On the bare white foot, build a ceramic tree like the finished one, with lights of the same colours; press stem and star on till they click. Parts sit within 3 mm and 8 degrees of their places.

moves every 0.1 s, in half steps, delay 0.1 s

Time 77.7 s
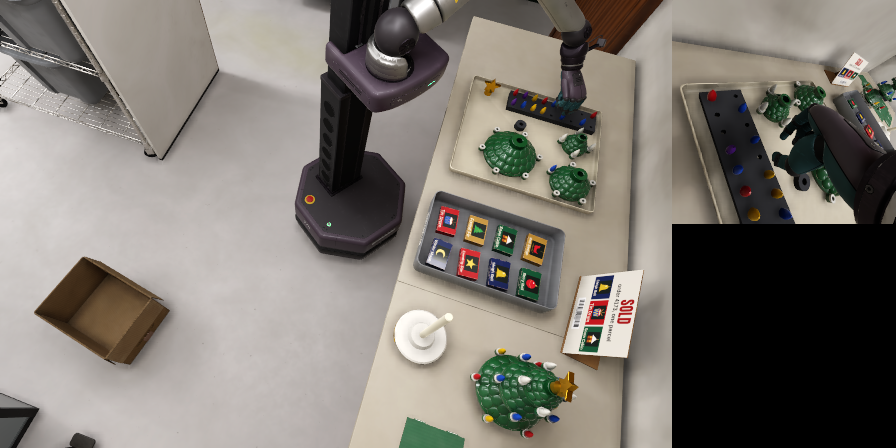C566 R701759482499600499539500408012t515528624i515566625m506543574r490541566l479539560e619651510

R518550577502478499500
R508550540
R502536513
hold
hold
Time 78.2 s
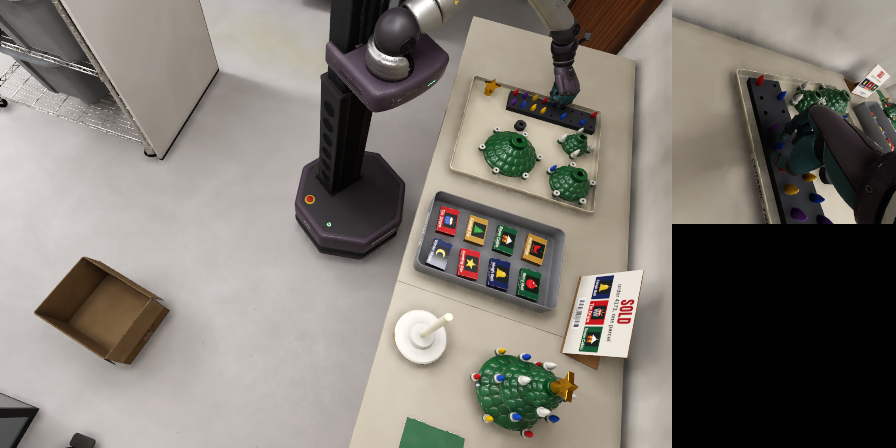C566 R704768492500600500548500412012t515528624i515566625m506543574r490541566l479539560e620658513

hold
hold
R498502497t500504500i500496500
R498506497
R498506497t500504500i500495500
Rt500504500i500495500
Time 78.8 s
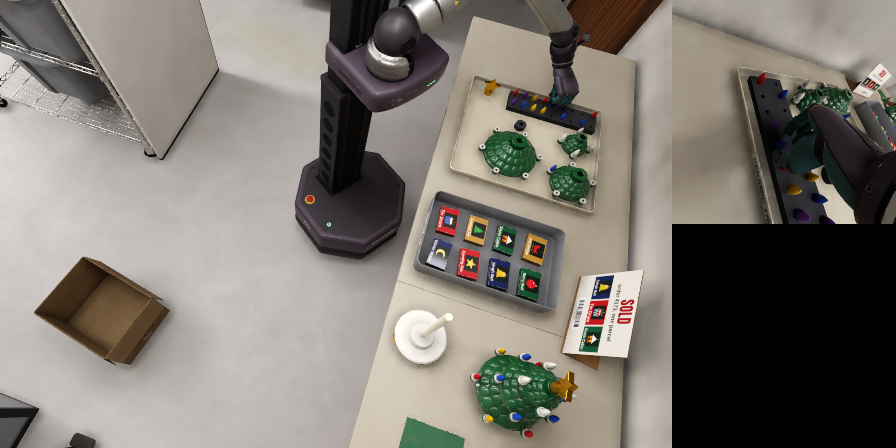C566 R704769492500600500548500412006t515532624i516562625m506543574r490541566l479539560e620659513

Ri500495500
R499494498t500504500i501495500
R498472497t500502499i501496499e499482491
R498446487500498500500t500508498i501492497m500500498r500500498l500500498e492462484
R499428455499492498500t501513496i502487495m501500497r500500497l501500497e490442468
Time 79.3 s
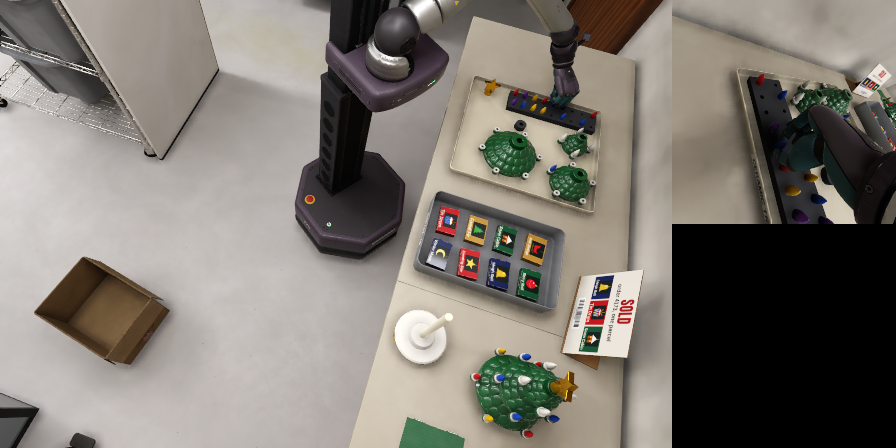C566 R704766491500600500548500412003t515533624i516558626m506543574r490541566l478539559e620656512

R498426417500484500500t501514495r500500497e491432451
R500438385500476500500t501515495i502487495m500500497r500500497l501501497e498434432
R501452365500468500500i502486495m500500497r500500497
R501466357500464500500m500500497r500500497l500500498
R500474353500464500500m500500497r500500497l500500498
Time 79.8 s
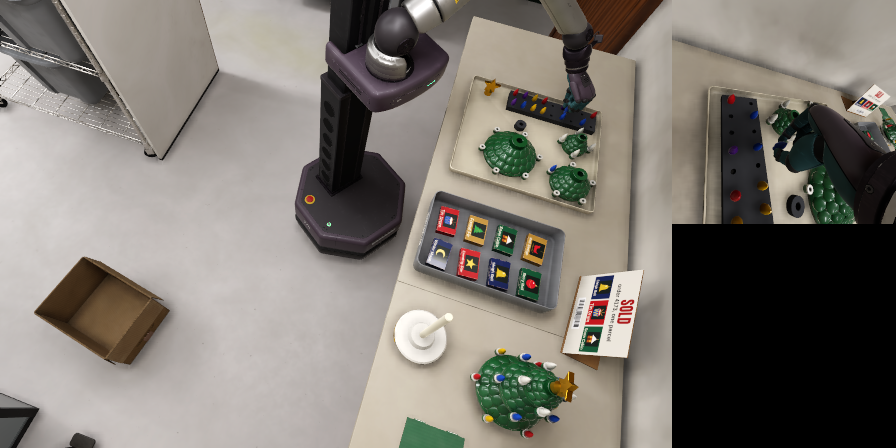C566 R704754469500600500562500422001t515535624i516558625m507544569r490540561l479540555e619643499

R500478353499464498500
R501482350499464498500t502514496m500500497r500501497l500501498
R501482350499462498500
R501484350500462500500m500500497l500501498
R499484351502462499500t502514495r499501499
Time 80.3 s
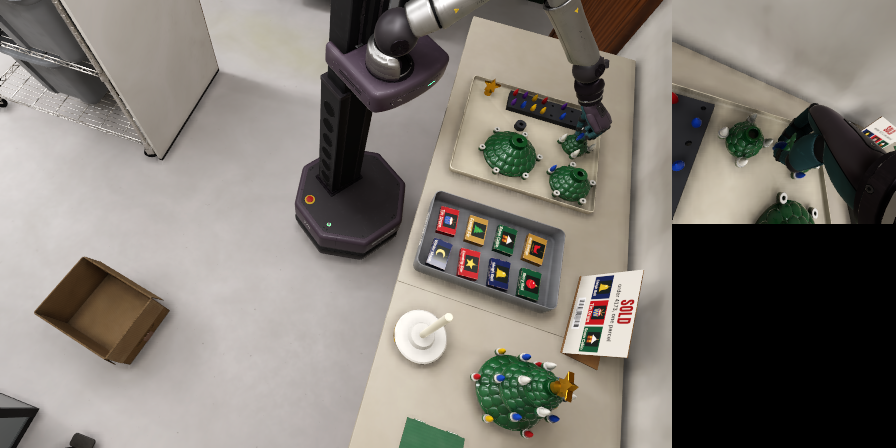C566 R705751439499600500580500441001t515535624i516558625m507544565r490541557l478541552e620637472

R502486352502464499500
R501490350501464497500m500501498r500501499l500501499
R502500352499464498500
R499520359499466498500
R498540376501472497500
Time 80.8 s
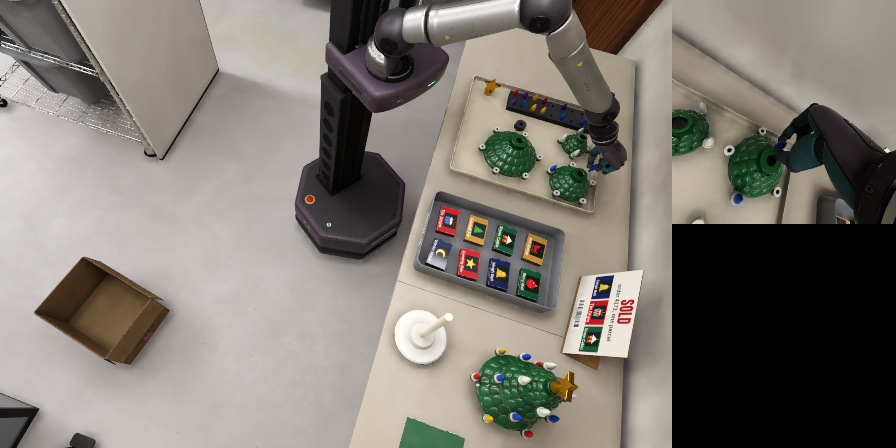C566 R706751409499600500593501463002t515535624i516558625m507545562r490542556l478542550e612643432

R499554412501480497500
R497556449
R497540481
R497522495
hold
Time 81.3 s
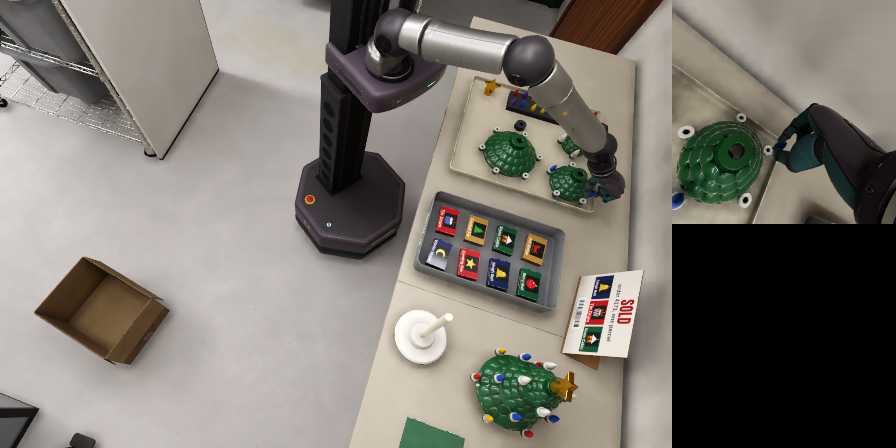C566 R706760398500600500596500471002t515535624i516558625m507545562r490542556l478542550e609656418

hold
hold
hold
R498510501
R499522503
R498534504
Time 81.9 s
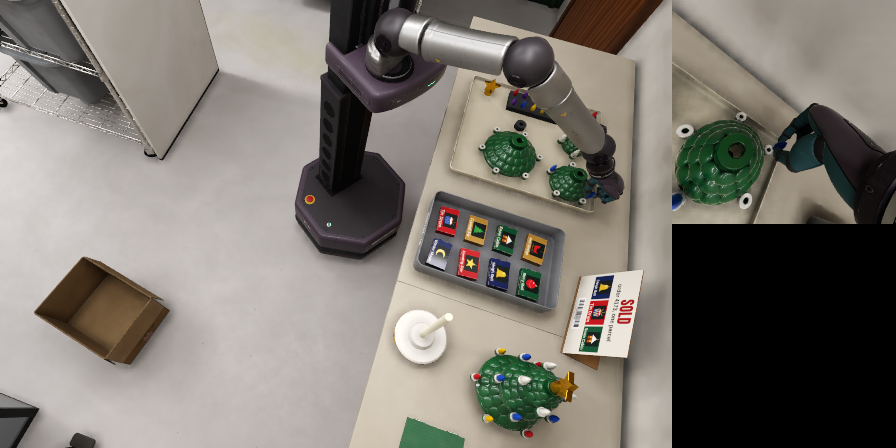C566 R706761398500600500596500471002t515535624i516558625m507545562r490542556l478542550e609657418

R497536502
R497526502
R497514499
hold
hold
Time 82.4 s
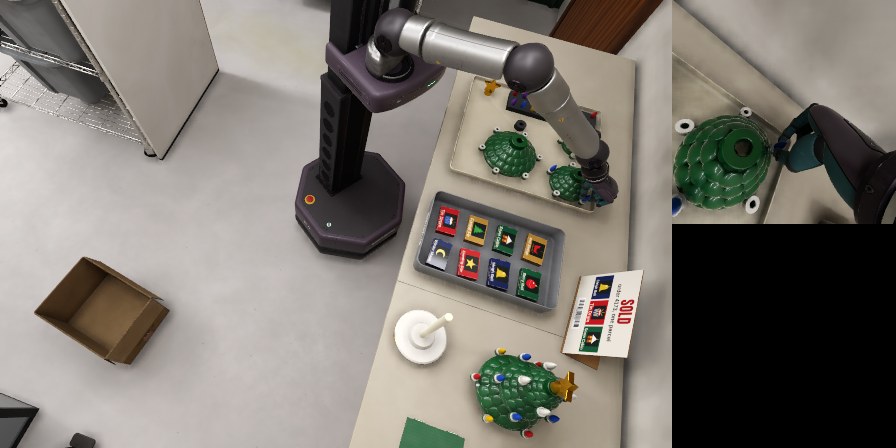C566 R706767398500600500596500471002t515535624i516558625m507545562r490542556l478542550e611660418

hold
Rt502511497i502489497
R497500499t501504499i501496499
Rt500499500i500501500
Rt499497500i499503500
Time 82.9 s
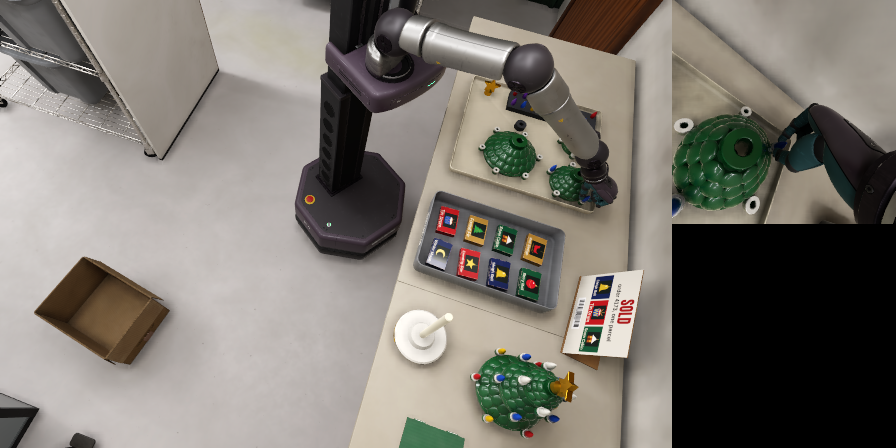C566 R706768398500600500596500471003t516534624i516559626m507545562r490542556l478542550e611661418

Rt500495500i499505500
R497494502t500494500i499507499m500499505r500500503l500498504
R498470504t500496500i500504499m500499504r500499504l500499503
R499444510i500502500m500499507r500498507l501498505
R507422539500506500500m500500504l500499502e498442533
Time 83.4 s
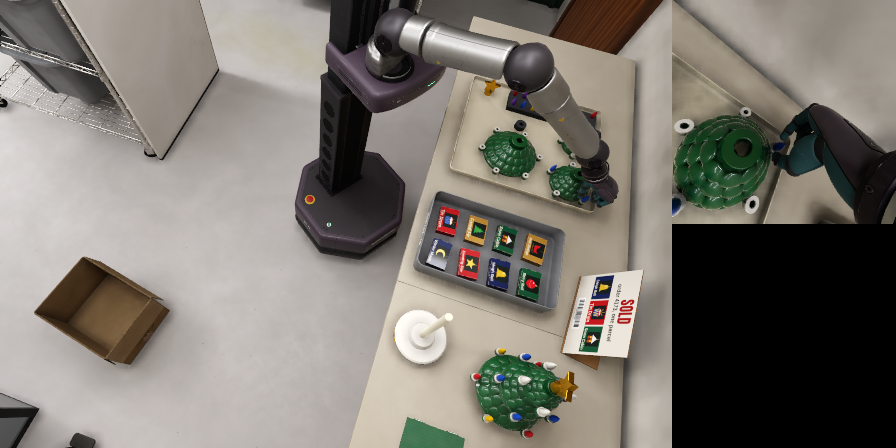C566 R707764398500600500596500471012t515528624i515566625m507543567r490541560l478540554e610658419

R513420573500510500500r500500504l500500502e515428569
R522434608500516500500m500500502r500500502l500500502e538426610
R528454631500520500500r500500502
R532474640500522500500m499500502
R531488643500522500500m499500502l500500502
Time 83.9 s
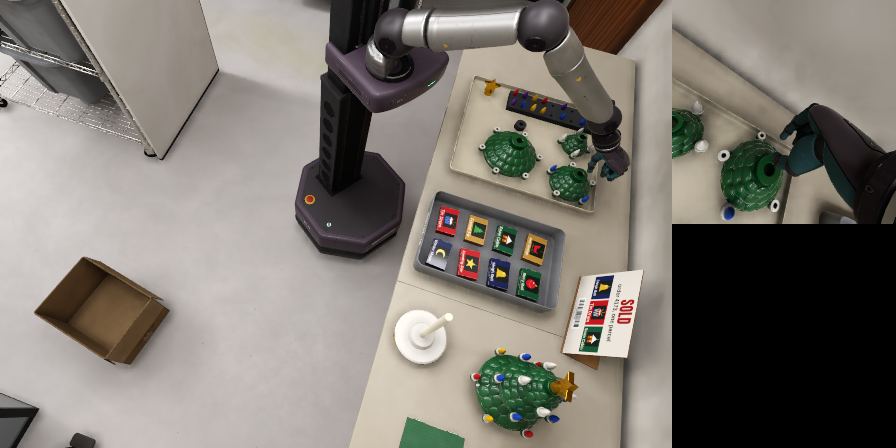C566 R711753419500600500592500461012t515527624i515566626m507543571r490540565l478540557e617645440

R531496643500522500500m500500502
R532500645500522500500m500500502
R532504645500524500500l501499501
R533508646500522500500
R530516646500522500500
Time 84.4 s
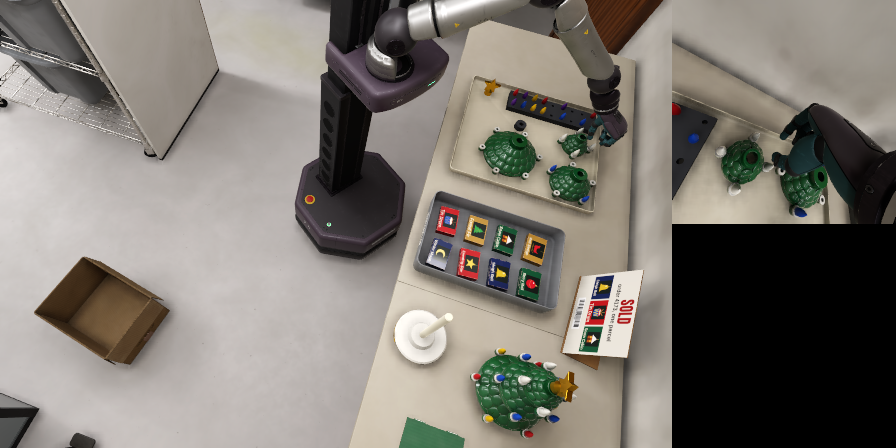C566 R718753448500600501585500447012t515527624i515566626m506543573r490540566l479539560e625645470

R530526641499522498500
R525546623499518498500
R520564598497514499500
R511568560
R504558531500504500500
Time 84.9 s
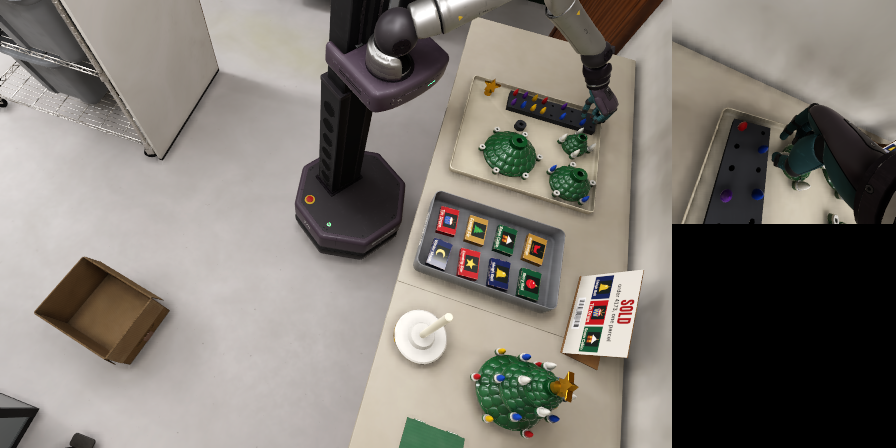C566 R724763471500600499578500437012t515527624i515566626m506543573r490540566l479539560e629658489

R498536511
R497516502
Re503506493
hold
hold
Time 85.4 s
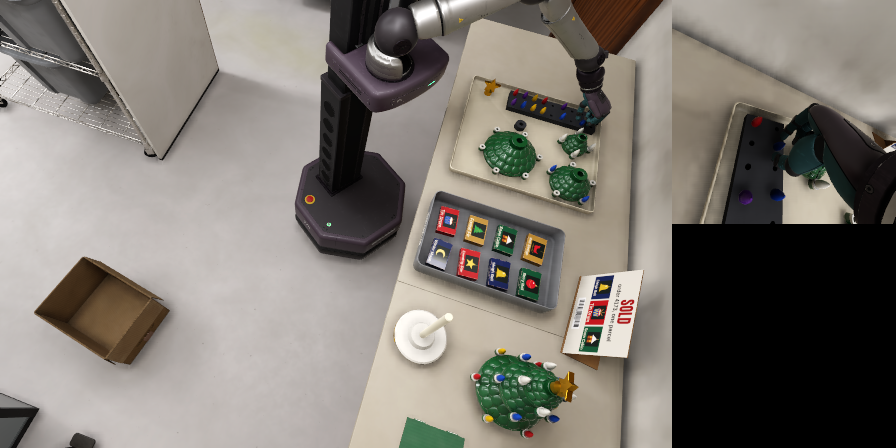C566 R724768473500600500577500437012t515527624i515566626m506543573r490540566l479539560e630661489

hold
hold
R498502501t499505500i500494500
R498506501
Rt500504500i501494500
Rt501504500i501494500m500500501
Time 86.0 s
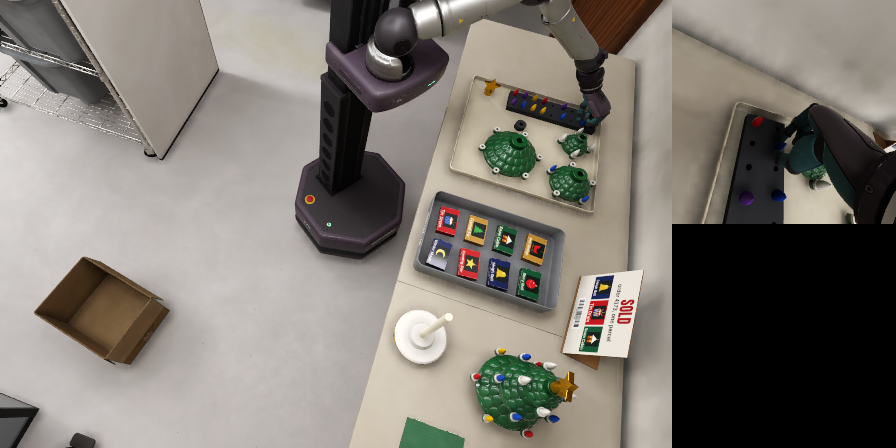C566 R724769473500600500578500437005t515532624i516560626m506543574r490540566l479539560e631662489

Rt500504500i500494500
R497494499t501500500i500497499
R496472498t500505498i501493497m500500499l500501499
R494444494t501511496i502488495m500500497r500500497l500500498
R484416470500504500500t501515495i502487495l501500497
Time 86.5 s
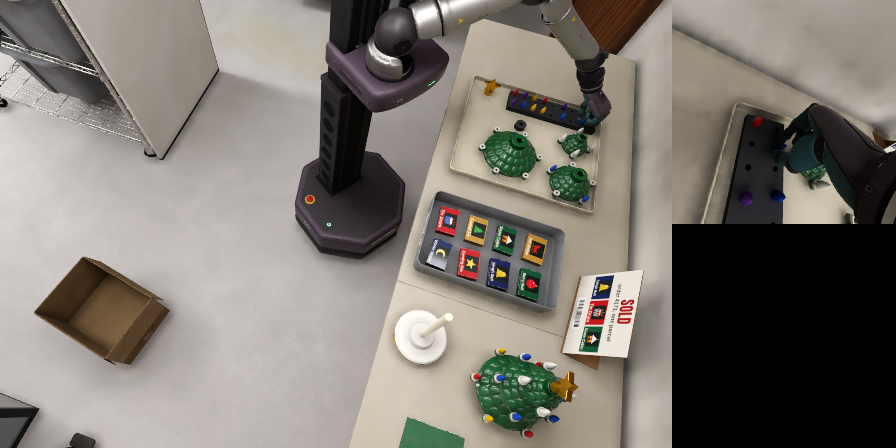C566 R724765472500600500578500437003t515532624i516557625m506543573r490540565l479539559e630660489

R473406441500506500500m500500497r500500497l501500497
R458420408500510500500i502487495m500500497r500500497
R447444386500510500500m500500497l500500498
R442468370500512500500m500500497r500500497l500500498
R440486367500510500500
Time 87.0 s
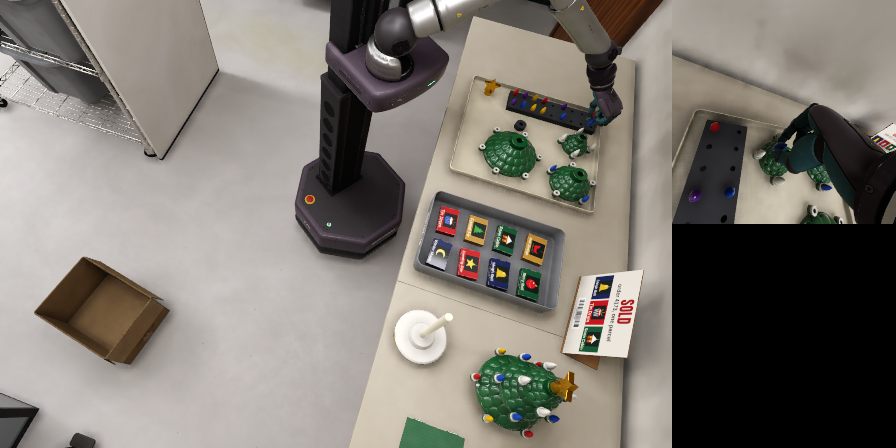C566 R717751454500600500574500432002t515533624i516557625m506544569r491540560l479539555e624645481

R441506369500510500500m500500497r499500497l500501498
R445526378500510500500
R458544408500508500500m500500497r500501498l500501498
R471554442500506500500
R485542474m500501498r500501499l500501499
